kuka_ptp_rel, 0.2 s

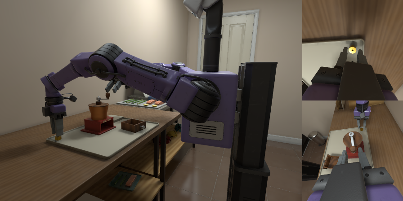R joints 113 47 72 87 137 68 95, 561 -82 197, 2 84 -54, 100 -3 0, 35. L joints 118 11 29 54 -8 -85 109, 652 206 43, 0 0 -100, 93 -38 0, 33. Torso joints 669. Base. Camera 20 779 324, 33 -92 -18, -94 -34 1

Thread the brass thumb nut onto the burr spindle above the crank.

L: PTP_REL {A1 -0.78, A2 -0.07, A3 -0.24, A4 0.12, A5 -0.48, A6 1.21, A7 -0.44}
